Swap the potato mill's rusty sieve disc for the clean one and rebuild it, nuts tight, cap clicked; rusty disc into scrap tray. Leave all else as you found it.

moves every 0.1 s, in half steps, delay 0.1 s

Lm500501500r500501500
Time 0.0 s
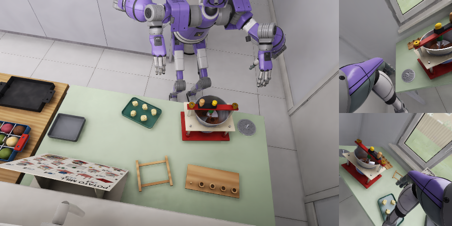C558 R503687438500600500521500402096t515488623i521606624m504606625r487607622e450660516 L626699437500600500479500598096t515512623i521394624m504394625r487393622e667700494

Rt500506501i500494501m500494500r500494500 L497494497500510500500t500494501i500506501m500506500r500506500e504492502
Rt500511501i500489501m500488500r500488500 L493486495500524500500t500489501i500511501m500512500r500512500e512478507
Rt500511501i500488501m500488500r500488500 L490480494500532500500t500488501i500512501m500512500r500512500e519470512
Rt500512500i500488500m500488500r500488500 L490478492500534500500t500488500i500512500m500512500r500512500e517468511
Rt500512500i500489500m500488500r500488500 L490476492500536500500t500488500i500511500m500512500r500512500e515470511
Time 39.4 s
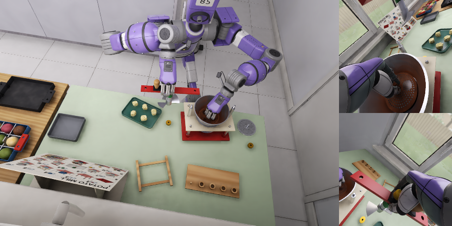C558 R514677390500600500504500400023t515526624i521564625m504564625r487565621e449662438 L569721393499600500565500576004t515463624i521444626m504446625r487450622e644685455

L502400494500498500500t502489497i500509497
L506406485500494500500t502487496m500503499
L519432458500484500500
L533458431500472500500i499510496m500504498
L538480418500466500500i498510496
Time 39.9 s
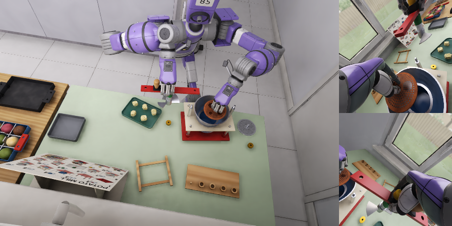C558 R514677390500600500504500400023t515526624i521564625m504564625r487565621e449662438 L572701386499600500558500581002t515462624i522444626m504446625r487450622e641676454

L540492415498466499500e466486477
L540498413498464499500e463482478
L541500411498464499500
L540510413498464499500
L537518420498466499500
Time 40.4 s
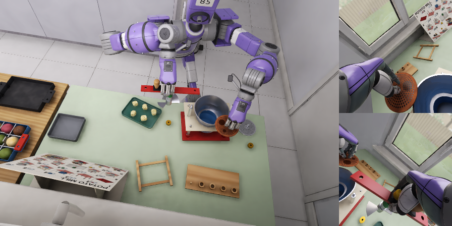C558 R514677390500600500504500400023t515526624i521564625m504564625r487565621e449662438 L584700361499600500527500596002t515462624i521444626m504447624r487450622e628672446

L522514451499480497500
L508506482
L501500498498498499500
Lm501502499
L500500500498500499500
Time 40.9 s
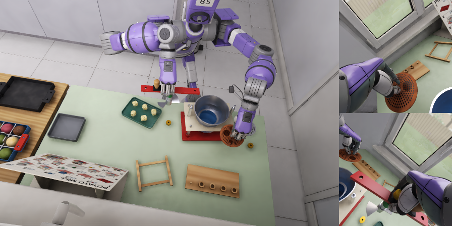C558 R514677390500600500504500400023t515526624i521564625m504564625r487565621e449662438 L586702355499600500517500598002t515462624i521444626m504447624r487450622e623672444

hold
L502500501 B500500499
L502500501 B501497489
B504492472
B506488456
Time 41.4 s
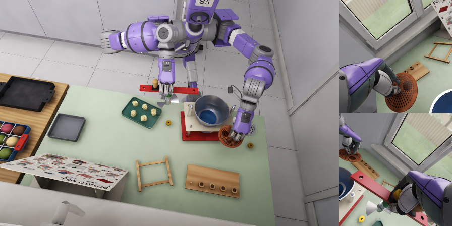C558 R511677390500600500502500400023t515526624i521564625m504564625r487565621e448662439 L583702353499600499520501598002t515462624i521443626m504447625r487450622e622673443

B506486450
B505488458
B503493474
B501498492
B500500499
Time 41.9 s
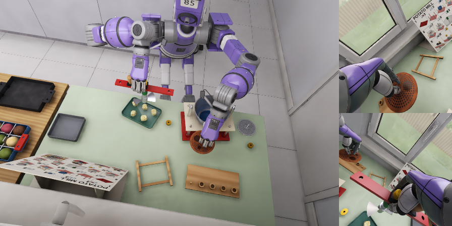C558 R487677392500600500488500401023t515526624i521564625m504564625r487565621e430662449 L553702346500600500533500594002t515462624i521443626m504447625r487450622e603672428

B500500498
B500499495
B501498493
Rt499519494i500489496m499494497r501498500 B501498492
B501498490
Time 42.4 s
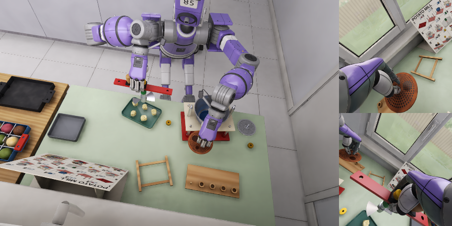C558 R484677393500600500486500401023t515526624i521564625m504564625r488565621e429662451 L549702345500600500535500594002t515462624i521443626m504447625r487450622e601673426

B502497488
B502496487
B502496487
B502496486
B502496484
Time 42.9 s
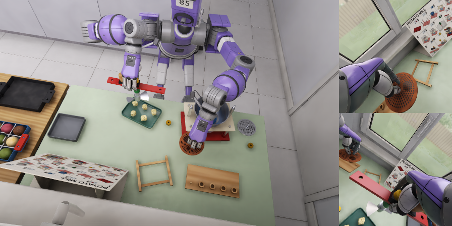C558 R477677394500600500482500402023t514526624i521564625m503564624r488565622e424662454 L540702344500600500539500592002t515462624i521443626m504447625r487450622e596673423

B502496483
Lt503488496i499511496m500502499 B502496483
Rt501519494i500490497m501495498r500497499 B502495483
B502495482
B502495482
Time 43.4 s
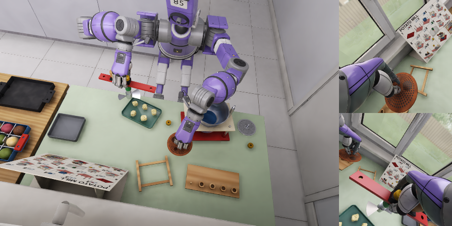C558 R466677397500600500475500403023t514526624i521564625m504564624r488565622e417662461 L525702342500600500545500589002t515462624i521443626m504447625r487450622e586673417

B502495482
B502495482
B502495483
B502496483
B502496484
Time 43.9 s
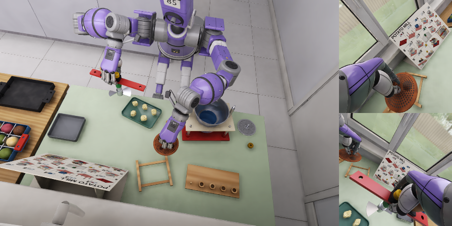C558 R456677400500600500469500405023t514526624i521564625m504564624r488564622e412662466 L512702342500600500550500587002t515462624i521443626m504447625r487450622e578673414

B502496485
B502496487
Rt502519495m500494498 B502497487
B502497489
B501497490
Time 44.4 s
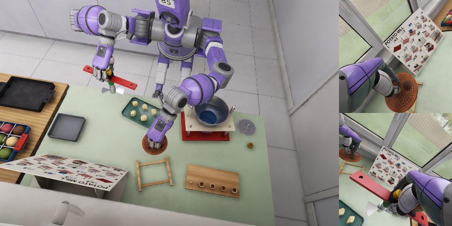C558 R448677403500600500464500407023t515526624i521564625m504564624r488564621e407662472 L501702342500600500555500584002t515462624i521443626m504447625r487450622e570672410

B501498492
B501498493
B501499495
B500499496
Li499512496m500501500
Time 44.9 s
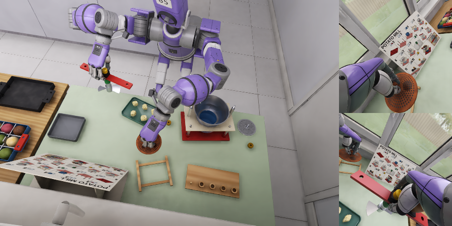C558 R444677405500600500462500407023t516526624i521564625m503564624r488564621e404662475 L495702343500600500557500582002t515462624i521443626m504447625r487450622e566673409

hold
hold
B501500499
B501500498
B500499497
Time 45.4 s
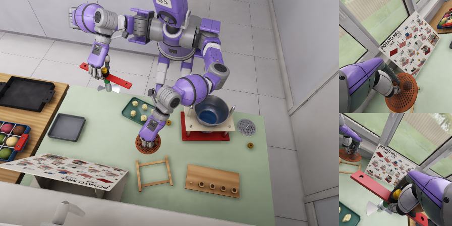C558 R443677405500600500462500408023t516526624i521564625m503564624r488564621e404662476 L494702343500600500557500582002t515462624i521444626m504447625r487450622e565673409

B500499497
B500499496
B501499496
B501499495
B501498495
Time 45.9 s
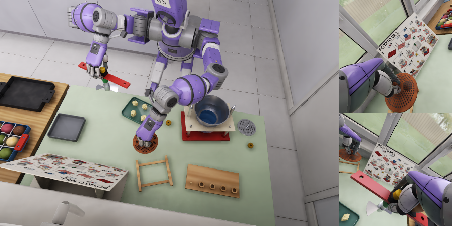C558 R441677406500600500460500408023t516526624i521564625m503564624r488564621e403662477 L491702343500600500558500581002t515462624i521444626m504447625r487450622e563673408

B501498494
B501498494
B500499493
B500498493
B501498492
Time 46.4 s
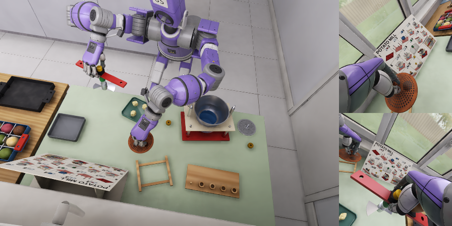C558 R438677408500600500458500409023t516526624i521564625m503564624r488564621e401662480 L486702344500600500560500580002t515462624i521444626m504447625r487450622e560673407

Rt500519494 B501498492
B501498492
B501498492
B501498492
B501498491
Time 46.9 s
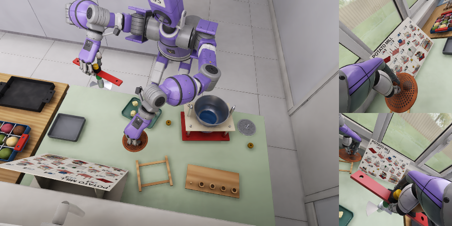C558 R433677410500600500456500410023t515526624i521564625m503564625r488564621e399662483 L480702345500600500562500578002t515462624i521444626m504447625r487450622e555673406

B502497491
B502497491
B501497491
B501498491
B501498491
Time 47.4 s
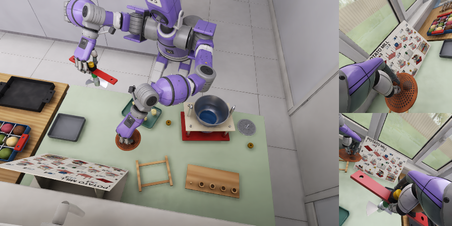C558 R428677413500600500453500412023t515526624i521564625m503564625r488564621e396662487 L472702346500600500565500576002t515462624i521444626m504447625r487450622e550673404

B501498491
B501498491
B501498491
B501497491
B501497492
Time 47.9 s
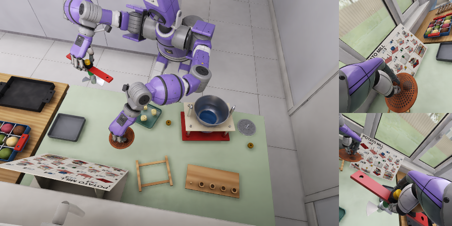C558 R423677416500600500450500414023t515526624i521564625m503564625r488564621e394662491 L465702347500600500568500574002t515462624i521444626m504447625r487450622e545673403

B501498492
Lt502489497i499512495 B501498492
B501498492
B501498493
B501498494
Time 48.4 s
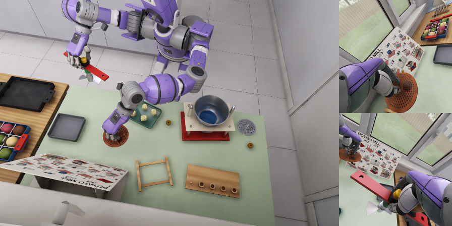C558 R418677419500600500447500415023t515526624i521564625m503564625r488564621e391662495 L458702349500600500570500572002t515463625i521444626m504447625r487450622e539673402

B501499494
B501499494
B501499495
B500498495
B500499496
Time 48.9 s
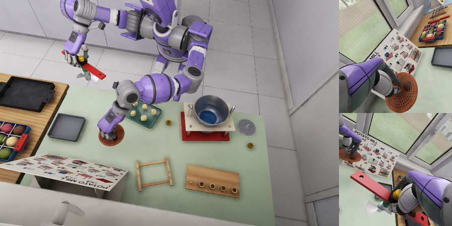C558 R416677421500600500445500416023t515526624i521564625m503564625r488564621e390662498 L454702350500600500571500570002t515463625i521444626m504447625r487450622e536673402

B500499496
B501499497
B501499498
Lt504488496 B500500498
hold
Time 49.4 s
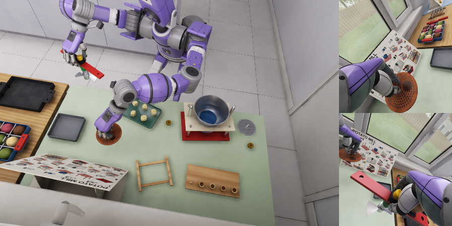C558 R414677422500600500444500417023t515526624i521564625m503564625r488564621e389662499 L452702351500600500572500569002t515463625i521444626m504447625r487450622e534673401

hold
B501498494
B503494480
B505489462
Rt499519494 B506485446
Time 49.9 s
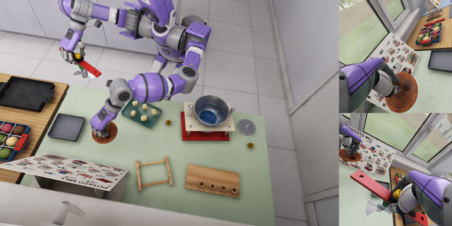C558 R407677428500600500440500420023t515526624i521564625m503564625r488564621e386662506 L440702355499600500576501565002t515463625i521444626m504447625r487450622e525673400

B507483438
B508482434
B508483436
B506485446
B504489460
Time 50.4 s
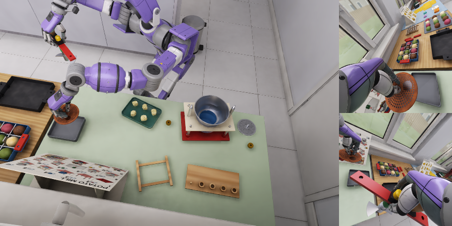C558 R380677453500600500424500435023t515526624i521564625m503564625r488564621e378662531 L398702375500600500588500548002t515463625i521444626m504447625r487450622e494673401

B503494477
hold
hold
hold
hold
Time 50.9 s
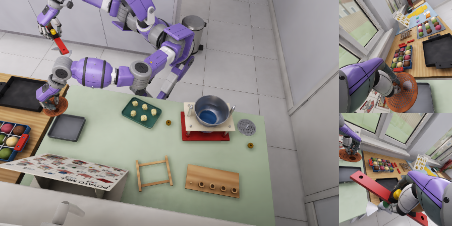C558 R375677461500600500421500439023t515526624i521564625m503564625r488564621e376662542 L388702382500600500591500543002t515463625i521444626m504447625r487450622e482672403

hold
hold
hold
L499534502
L499568502
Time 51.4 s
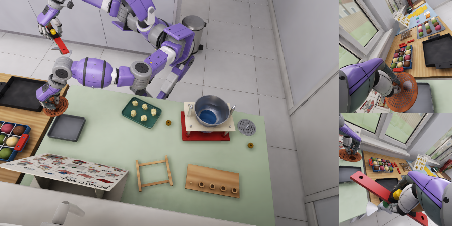C558 R375677461500600500421500439023t515526624i521564625m503564625r488564621e376662542 L388703382499600500591501542002t515463625i521444626m504447625r487450622e482673403

L499586502
L499584502
L499582502t502489496e508538492
L499582502e504536495
L499584502e503538497
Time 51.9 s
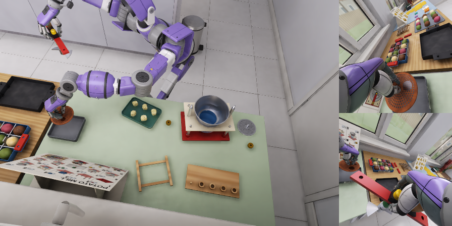C558 R375677461500600500421500439023t515526624i521564625m503564625r488564621e376662542 L387725382500600500591500543002t515463624i521444626m504447625r487450622e484683400

L498576504502502501500
L499548502
hold
Rt501519494r499498499
hold
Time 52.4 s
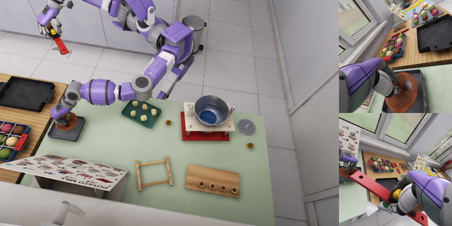C558 R375677461500600500421500439023t515526624i521564625m503564625r488564621e376662542 L387738383499600501591500542002t515463624i521444626m504447625r487450622e484691400

hold
hold
L487534490
L475568481
L482574486
L493552495
